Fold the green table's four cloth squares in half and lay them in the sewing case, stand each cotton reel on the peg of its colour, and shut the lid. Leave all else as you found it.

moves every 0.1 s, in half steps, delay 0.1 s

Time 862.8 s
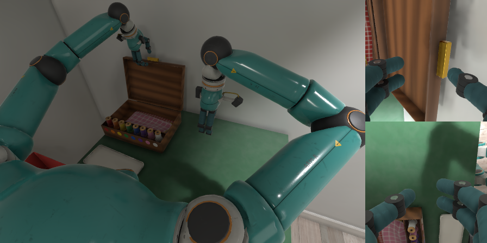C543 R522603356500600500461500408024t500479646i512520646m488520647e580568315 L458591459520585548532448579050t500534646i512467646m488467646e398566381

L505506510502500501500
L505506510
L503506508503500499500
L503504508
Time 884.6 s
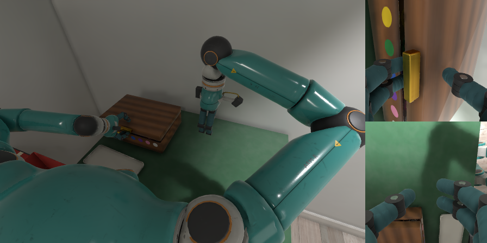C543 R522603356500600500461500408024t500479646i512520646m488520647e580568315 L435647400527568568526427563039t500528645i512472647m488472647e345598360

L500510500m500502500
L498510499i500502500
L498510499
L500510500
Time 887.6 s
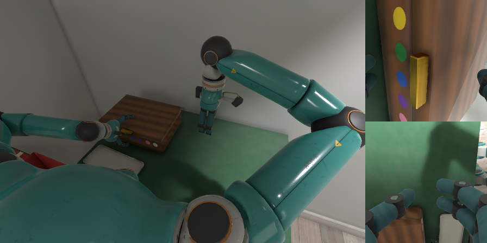C543 R522603356500600500461500408024t500479646i512520646m488520647e580568315 L434653400527568568526427563126t500573646i512430647m488429647e345602359

Lt500503499
Lt500502499m500499500
hold
hold
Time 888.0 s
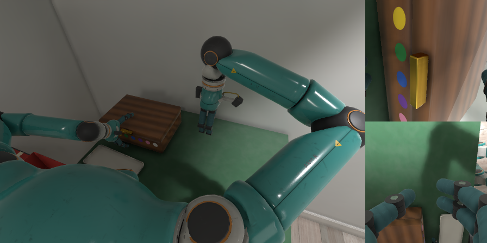C543 R522603356500600500461500408024t500479646i512520646m488520647e580568315 L434653400527568568526427563126t500575646i512426646m488426647e345602359

hold
L499500497
hold
L499500497
L498500495
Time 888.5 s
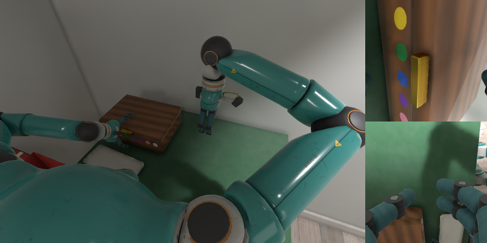C543 R522603356500600500461500408024t500479646i512520646m488520647e580568315 L434653400527568568526427563126t500575645i512426646m488426647e345601359

L497500492
L498500493
L498498495
L498492495497500501500
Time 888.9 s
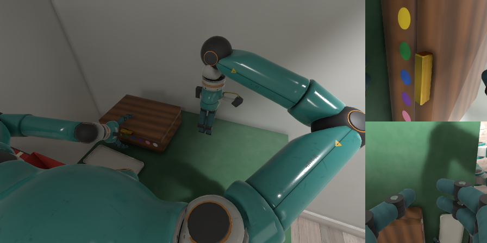C543 R522603355500600500461500408024t500479646i512520646m488520647e580568315 L434653398527568568526427563126t500575645i512426646m488426647e344602359

L497484497493500502500
L498474495488500504500
L498466493485500505500
L497462492485500505500
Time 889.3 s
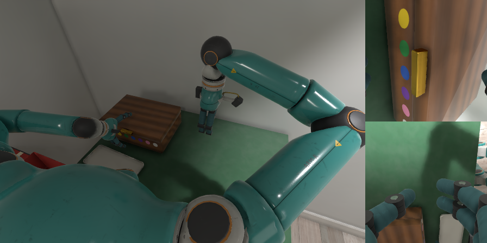C543 R522603356500600500461500408024t500479646i512520646m488520647e580568315 L433647397526574563527432568126t500575645i512426646m488426647e344596360

L493462491487500506500
L489462489487500506500
L487462489487500506500
L487462489489500506500
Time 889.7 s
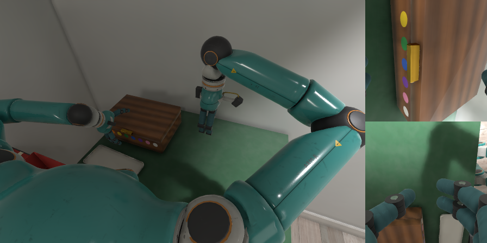C543 R522603356500600500461500408024t500479646i512520646m488520647e580568315 L431640395523580556530439574126t500575645i512426646m488426647e344590360

L490462487490500505500e497460497
L490462487488500504500
L487462489488500504500
L487464489487500506500
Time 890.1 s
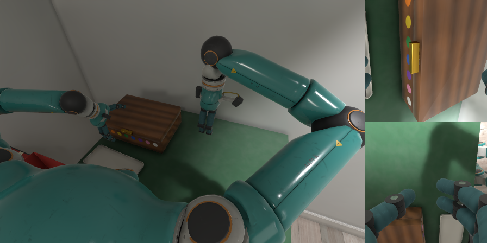C543 R522603355500600500461500408024t500479646i512520646m488520647e580568315 L429632392520585549532447579126t500575645i512426646m488426647e343582359

L489462489487500506500
L489460489488500504500
L487462489490500505500
L487462489490500505500
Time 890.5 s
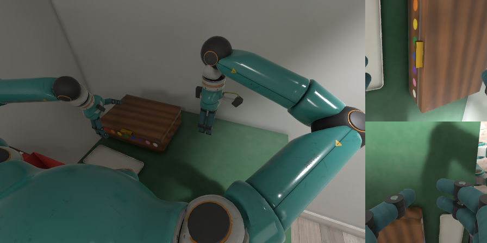C543 R522603356500600500461500408024t500479646i512520646m488520647e580568315 L426623389517590541533456583126t500575645i512426646m488426647e342575358

L487464489490500505500
L491470490490500505500
L494478493492500503500
hold
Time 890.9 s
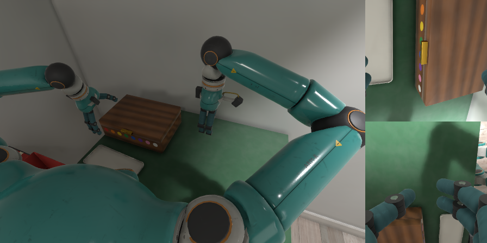C543 R522603356500600500461500408024t500479646i512520646m488520647e580568315 L424616387514593534535463586126t500575645i512426646m488426647e342571357

L500496500
L500500500
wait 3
Rt500492500i500508500m500509500
Rt500483500i500517500m500517500
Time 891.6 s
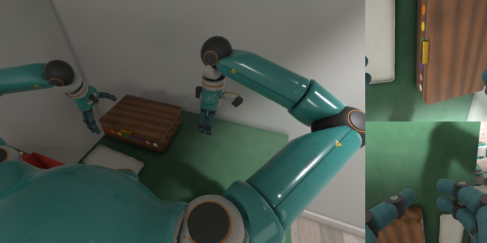C543 R522603356500600500461500408024t500479646i512520646m488520647e580568315 L424616387514593534535463586126t500575645i512426646m488426647e343571357

Rt500476500i500524500m500524500
Rt500474500i500527500m500527500
Rt500474500i500528500m500528500
Rt500472499i500524500m500524500
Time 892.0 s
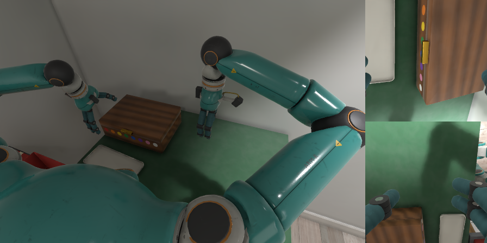C543 R522603356500600500461500408069t500456646i512542647m488542647e580568315 L424616387514593534535463586126t500575645i512426646m488426647e343571357

Rt500480500i500523499m500522499
Rt500488500m500515499
Rt500495500
Rt500495499
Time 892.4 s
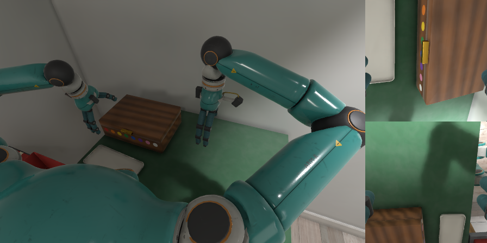C543 R522603356500600500461500408126t500428646i512573646m488573646e580568315 L424616387514593534535463586126t500575645i512426646m488426647e343571357

Rt500498499
hold
hold
hold
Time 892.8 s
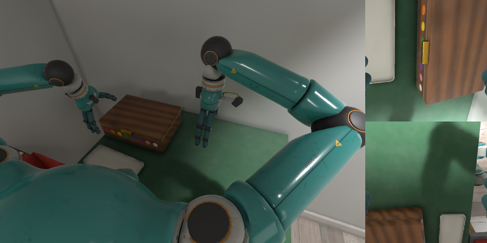C543 R522603356500600500461500408126t500425645i512574646m488574646e580568315 L424616387514593534535463586126t500575645i512426646m488426647e343571357

hold
hold
hold
hold
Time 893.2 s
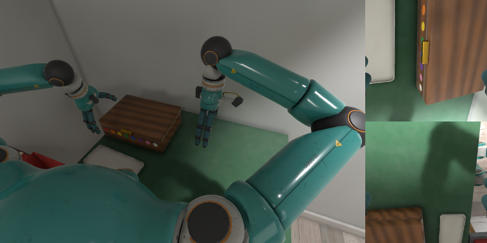C543 R522603356500600500461500408126t500425645i512574646m488574646e580568315 L424616387514593534535463586126t500575645i512426646m488426647e343571357

hold
hold
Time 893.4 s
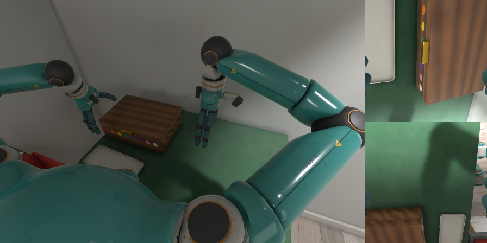C543 R522603356500600500461500408126t500425645i512574646m488574646e580568315 L424616387514593534535463586126t500575645i512426646m488426647e343571357

hold
hold
hold
hold
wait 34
done
